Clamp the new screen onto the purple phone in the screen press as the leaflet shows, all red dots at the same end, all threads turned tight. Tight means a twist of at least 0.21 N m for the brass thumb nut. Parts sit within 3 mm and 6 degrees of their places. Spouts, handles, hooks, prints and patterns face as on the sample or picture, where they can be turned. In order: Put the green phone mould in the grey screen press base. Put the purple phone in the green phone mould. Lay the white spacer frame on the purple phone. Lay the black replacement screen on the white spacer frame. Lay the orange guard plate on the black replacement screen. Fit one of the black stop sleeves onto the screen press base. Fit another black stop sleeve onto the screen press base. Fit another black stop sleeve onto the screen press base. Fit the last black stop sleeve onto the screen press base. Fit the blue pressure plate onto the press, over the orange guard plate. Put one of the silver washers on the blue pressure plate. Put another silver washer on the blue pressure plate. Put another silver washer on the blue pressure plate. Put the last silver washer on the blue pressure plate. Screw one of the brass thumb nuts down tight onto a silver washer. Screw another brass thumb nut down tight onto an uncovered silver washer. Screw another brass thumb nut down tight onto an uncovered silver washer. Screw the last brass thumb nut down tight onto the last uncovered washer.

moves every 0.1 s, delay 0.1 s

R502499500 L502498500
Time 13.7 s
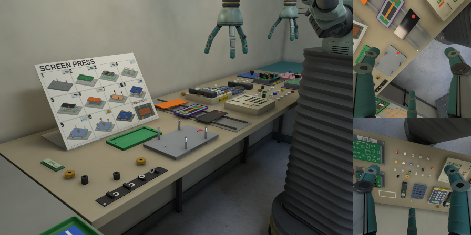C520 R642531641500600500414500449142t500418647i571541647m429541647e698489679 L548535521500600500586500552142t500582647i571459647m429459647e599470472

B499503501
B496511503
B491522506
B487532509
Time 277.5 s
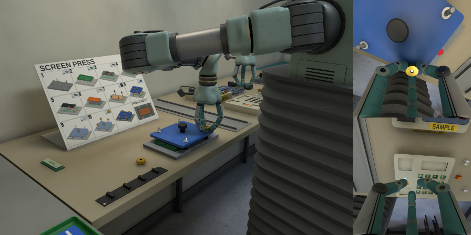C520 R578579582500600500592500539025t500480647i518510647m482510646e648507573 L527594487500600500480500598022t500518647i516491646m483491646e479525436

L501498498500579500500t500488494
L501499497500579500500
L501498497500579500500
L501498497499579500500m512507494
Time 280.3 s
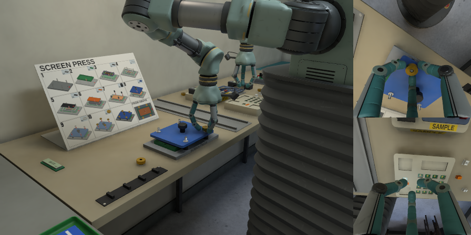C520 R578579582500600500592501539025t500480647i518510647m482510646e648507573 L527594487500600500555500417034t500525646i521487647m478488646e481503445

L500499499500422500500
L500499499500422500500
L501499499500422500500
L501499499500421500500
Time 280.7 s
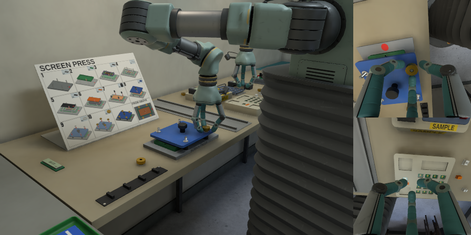C520 R578579582500600500592500539025t500480647i518510647m482510646e648507573 L527594487500600500597500475036t500526647i523486647m478488646e479509442

L501499499500421500500
L500499499500421500500
L500499499500422501500
L501499499500422501500
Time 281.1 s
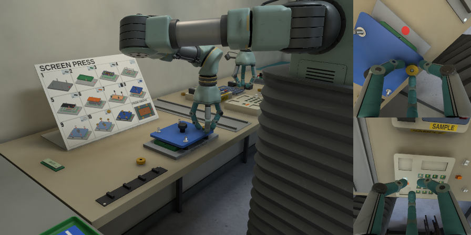C520 R578579582500600500592500539025t500480647i518510647m482510646e648507573 L527594487500600500582500557036t500526647i523486647m478488646e479517438

L501499499500422500500
L501499500500421500500
L501499499500421500500
L500499500500421500500
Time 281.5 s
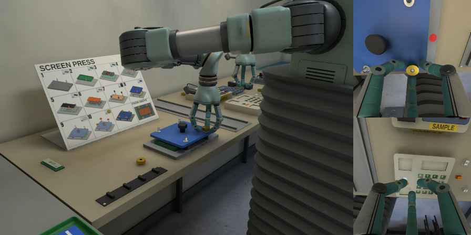C520 R578579582500600500592501539025t500480647i518510647m482510646e648507573 L527594487500600500512500599036t500526647i523486647m478488646e479525436

L500499499500422500500
L501499499500422500500
L501499499500422500500
L501499499500421500500
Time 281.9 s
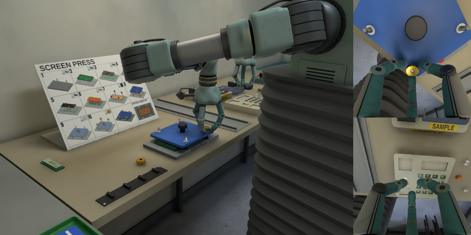C520 R578579582500600500592500539025t500480647i518510647m482510646e648507573 L527594487500600500433500575036t500526647i523486647m478488646e481533433

L501499500500421500500
L501499499500421500500
L501499500500422500500
L500499499500423500500
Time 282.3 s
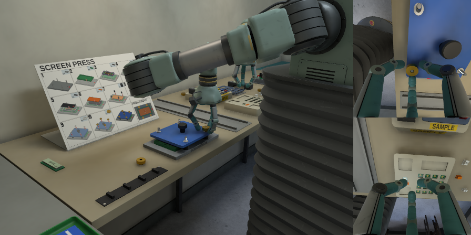C520 R578579582500600500592500539025t500480647i518510647m482510646e648507573 L527594487500600500400500499036t500526647i523486647m478488646e483541432

L500499499500430500500e507514500
L500499499499440500500
L501498499500460500500
L501499499500478500500
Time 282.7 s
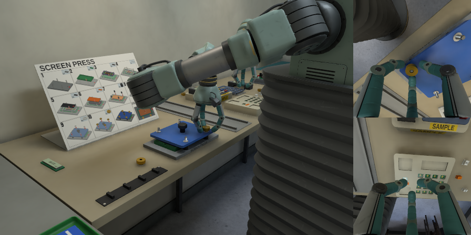C520 R578579582500600500592500539025t500480647i518510647m482510646e648507573 L527594487500600500435500424036t500526647i523486647m478488646e485547431

hold
hold
hold
hold
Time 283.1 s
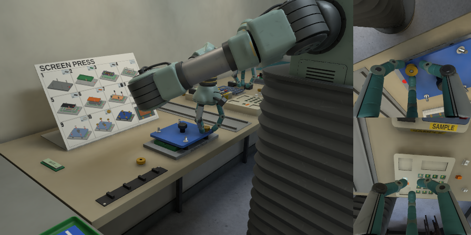C520 R578579582500600500592500539025t500480647i518510647m482510646e648507573 L527594486500600500445500417036t500526647i523486647m478488646e486548431

Lt500495500i496503500m503501500
Lm504502500
Lt500495500i495503500
Lt500495500i495503500m504502500
Lt500495500i495503500m504502500
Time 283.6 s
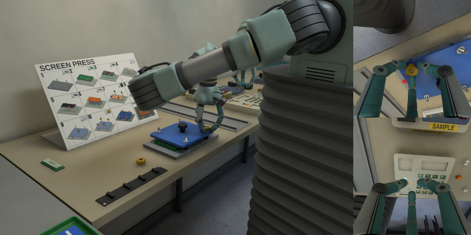C520 R578579582500600500592500539025t500480647i518510647m482510646e648507573 L527595486500600500445500417027t500521647i519489647m481489646e486548431

Lt500495500i500500499m502501500
Lt500497498i495503497m504502498
Lt500493496i489506494m509505495
L501499500500502500500t500493496i488507495m510506495
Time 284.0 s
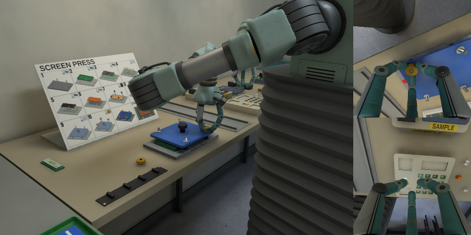C520 R578579582500600500592500539025t500480647i518510647m482510646e648507573 L527595486500600500445500417023t500517647i518490647m483490646e486548431

L501498500500515500500e495488503
L501498500500532500500i489505495m509505496
L500498500500551500500
L500498500500564500500t500492496i490506495m511504495e490472506
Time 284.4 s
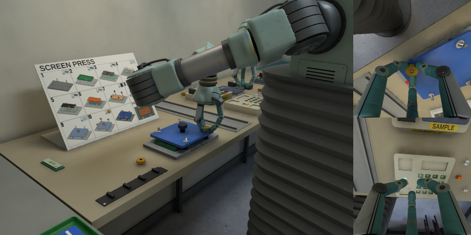C520 R578579582500600500592500539025t500480647i518510647m482510646e648507573 L527595486500600500430500429022t500518646i517490646m482491646e485545431

L500498500500573500500
L501498499500577500500t500491496i489507495m512505495
L501498499500578500500t500492496i490506495m511504495
L501498499500579500500t500491496i489507494m512505494
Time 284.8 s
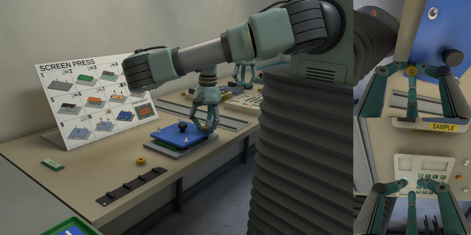C520 R578579582500600500592500539025t500480647i518510647m482510646e648507573 L527595487500600500400500498022t500518646i516490646m482491646e482537433

L502498499500579500500t500493497i491506496m510504496
L502498499500579500500
L502498499500579500500i491505496m510503496
L501498499500579500500t500492496i490505495m511503495
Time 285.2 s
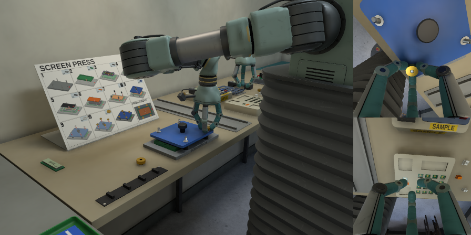C520 R578579582500600500592500539025t500480647i518510647m482510646e648507573 L527595487500600500433500574022t500518646i517491647m482491646e480529435

L501498498500579500500t500490496i489506495m512504495
L501499498500579500500i487507494m514505494
L501499498500579500500t500489495i487508493m514505493
L501498498500579500500
